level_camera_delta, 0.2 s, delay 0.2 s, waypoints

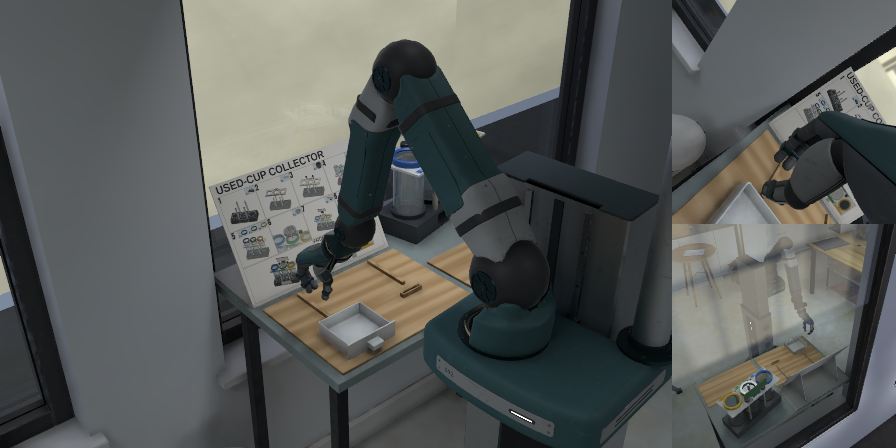R -62 931 1345, 7 99 13, -74 -4 68, 25, tips 15 27 125, 21 67 125, 4 67 126. Base. Camera 1077, -1 50 87, 100 3 0

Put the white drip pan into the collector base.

R580545465509514508499t500500500i500500500m500500500 B500500500
